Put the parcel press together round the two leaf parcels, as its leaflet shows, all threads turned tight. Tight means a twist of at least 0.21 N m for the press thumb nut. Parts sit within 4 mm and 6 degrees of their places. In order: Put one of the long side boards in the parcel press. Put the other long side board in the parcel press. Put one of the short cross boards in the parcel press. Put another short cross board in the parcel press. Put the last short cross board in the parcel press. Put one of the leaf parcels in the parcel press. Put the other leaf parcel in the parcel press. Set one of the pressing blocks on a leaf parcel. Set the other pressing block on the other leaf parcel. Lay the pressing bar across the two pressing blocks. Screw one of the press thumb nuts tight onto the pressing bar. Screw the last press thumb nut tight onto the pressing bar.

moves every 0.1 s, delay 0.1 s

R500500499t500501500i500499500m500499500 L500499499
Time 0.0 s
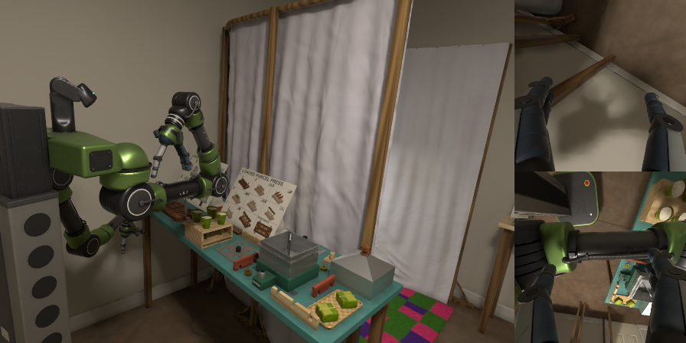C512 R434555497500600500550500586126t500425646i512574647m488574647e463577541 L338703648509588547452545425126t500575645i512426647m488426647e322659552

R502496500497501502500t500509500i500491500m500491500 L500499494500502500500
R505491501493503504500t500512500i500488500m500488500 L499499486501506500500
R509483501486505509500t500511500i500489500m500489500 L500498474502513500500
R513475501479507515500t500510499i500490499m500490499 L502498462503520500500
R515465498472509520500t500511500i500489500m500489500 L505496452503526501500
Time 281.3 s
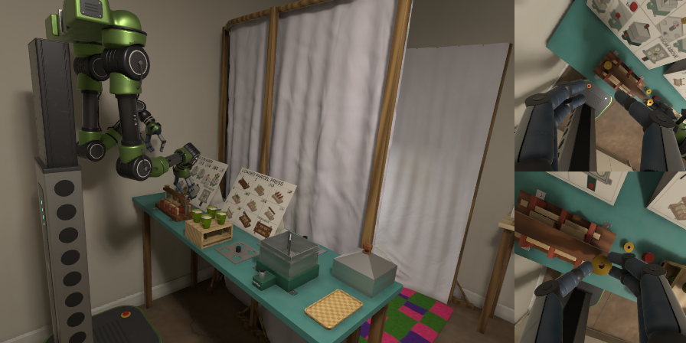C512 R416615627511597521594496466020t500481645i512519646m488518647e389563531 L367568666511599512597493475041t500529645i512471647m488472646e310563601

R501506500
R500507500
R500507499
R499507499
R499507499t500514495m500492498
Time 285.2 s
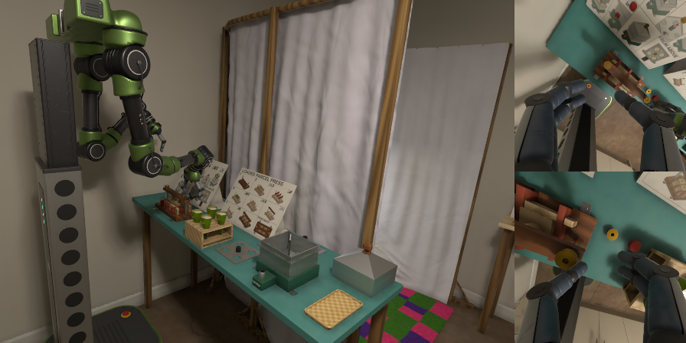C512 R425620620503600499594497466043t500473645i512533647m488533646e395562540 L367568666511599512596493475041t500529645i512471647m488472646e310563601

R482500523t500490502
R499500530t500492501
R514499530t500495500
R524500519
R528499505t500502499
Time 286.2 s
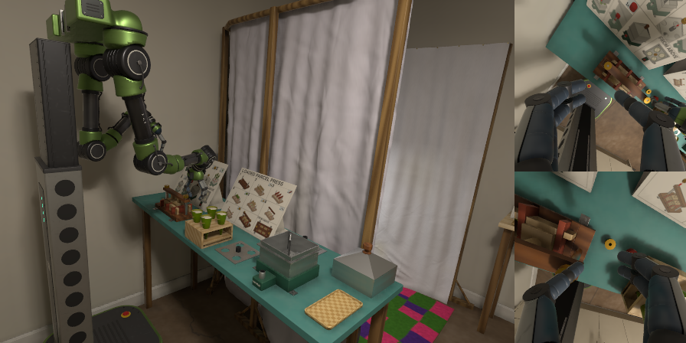C512 R430620623503600500594497466044t500471644i512533647m488533646e398561544 L367569667511599511596493475041t500529645i512471647m488472646e310563601

R466501490t500495501 L498499498500500499500
R472501508t500491502
R482500523t500490502
R499501530t500491502
R514500530t500494501
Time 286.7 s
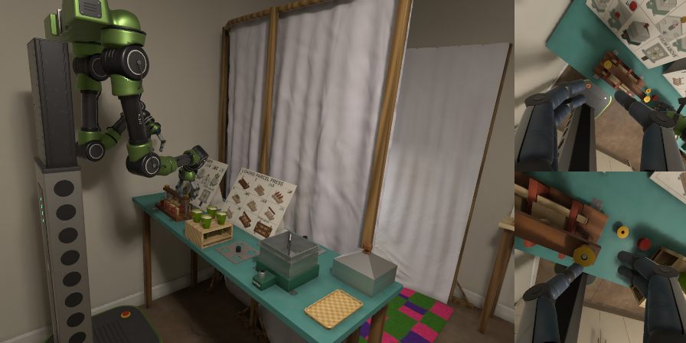C512 R421620625503600499594496467053t500463646i512533647m488533646e396561543 L367568666511599511596492475041t500529645i512471647m488472646e310563601

R525500519
R529499505t500502500
R523499488t500503500
R513498477t500504499
R498500470t500505499
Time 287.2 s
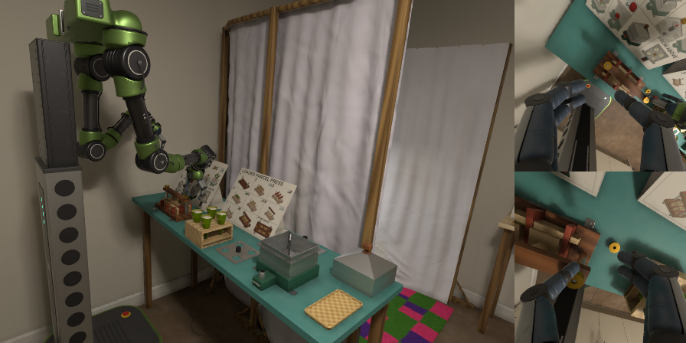C512 R431620628503600500594497466053t500463646i512533647m488533646e400560548 L367569667511599511596492475041t500529645i512471647m488472646e310563601

R483501468t500504499
R472502476
R467501490t500494501
R472501508t500491502
R482501523t500490502
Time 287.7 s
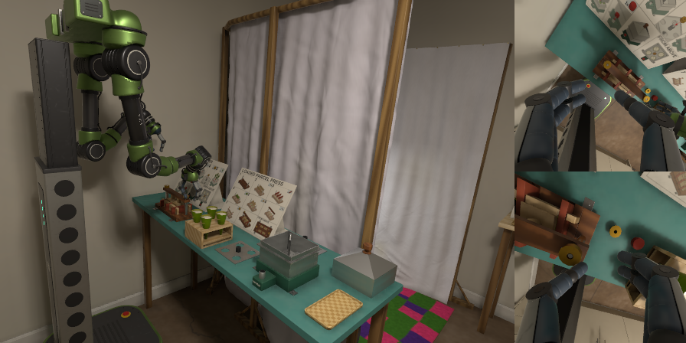C512 R422620620503600499594497466045t500471645i512533647m488533646e395562540 L367568666511599512596492475041t500529645i512471647m488472646e310563601

R498501530t500491501
R513499531t500494501
R524499519
R529499505t500502500
R523499488t500504500
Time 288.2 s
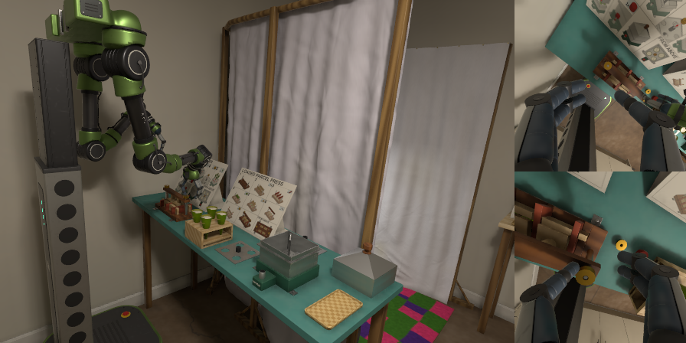C512 R427621630503600498594497466055t500460646i512533647m488533646e400559549 L367569667511599511596492475041t500529645i512471647m488472646e310563601

R514499477t500505499
R498500470t500506499
R483500468t500505499
R472500477
R467501490t500495501
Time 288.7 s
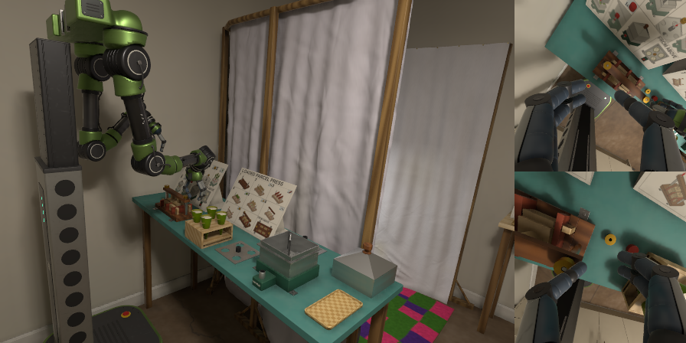C512 R427620621503600499594497466042t500473644i512533647m488533646e396561541 L367568666511599511596492475041t500529645i512471647m488472646e310563601

R472501508t500492501
R482501523t500490502
R499501530t500491501
R516499531t500493501
R527499521t500498500
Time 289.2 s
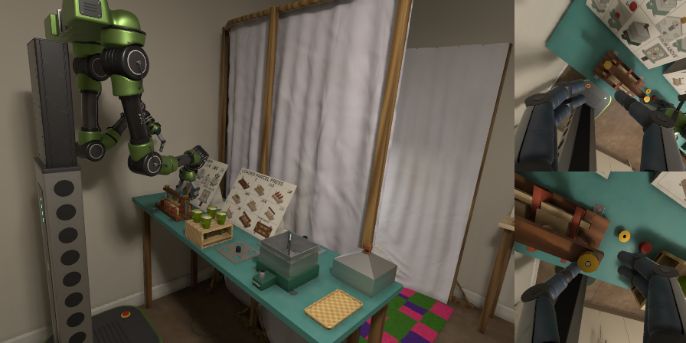C512 R422621627503600499594496467055t500460646i512533647m488533646e397560546 L367569666511599511596492475041t500529645i512471647m488472646e310563601

R531499508t500502500
R523499490t500504500
R511499477t500504500
R495499470t500504500
R480500468
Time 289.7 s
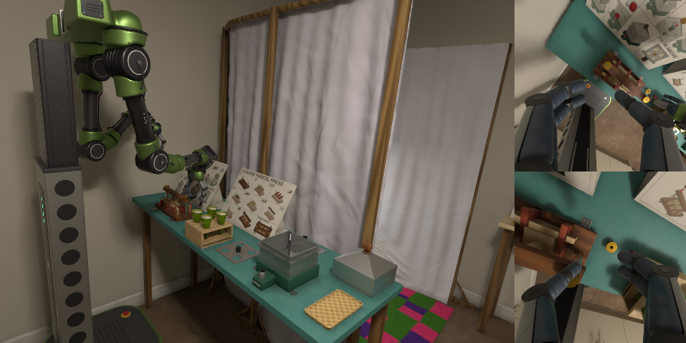C512 R431621625503600499594497466048t500468645i512533647m488533646e399560546 L367569667511599511596492475041t500529645i512471647m488472646e310563601

R470500476t500498500
R466501488t500493501
R472501506t500490501
R483501521t500489501
R492500521t500493500
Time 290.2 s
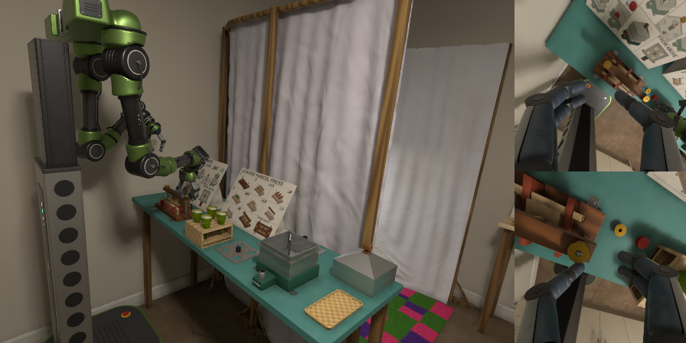C512 R420621622504600499594496466050t500465645i512533647m488533646e395562541 L367568666511599511596492475041t500529645i512471647m488472646e310563601

R498500513t500499500 L501500501
R499500504t500502500
Rt500503500
hold
hold
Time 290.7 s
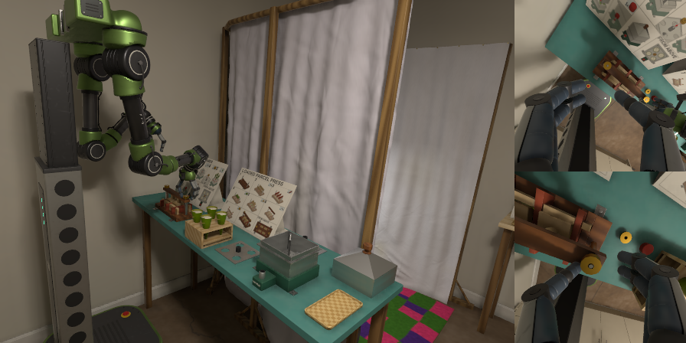C512 R420621626503600499594496466051t500465645i512533647m488533646e396561543 L367568666511599511596492475041t500529645i512471647m488472646e310563601

Rt500501500
hold
hold
hold
R510499508t500501500
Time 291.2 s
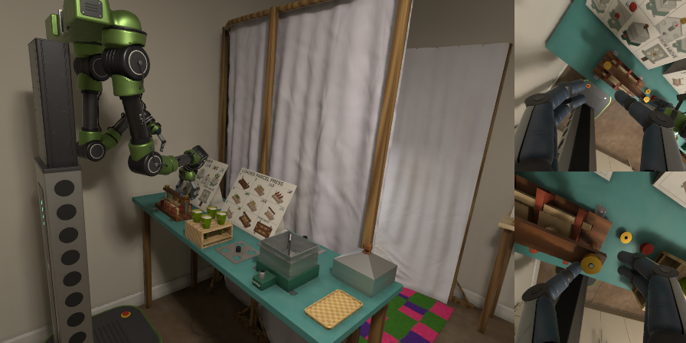C512 R420621626503600499594497466050t500465646i512533647m488533646e396561543 L367569667511599511596492475041t500529645i512471647m488472646e310563601

R520499516
R529499515
R531499506
R524500490t500506499
R512500476
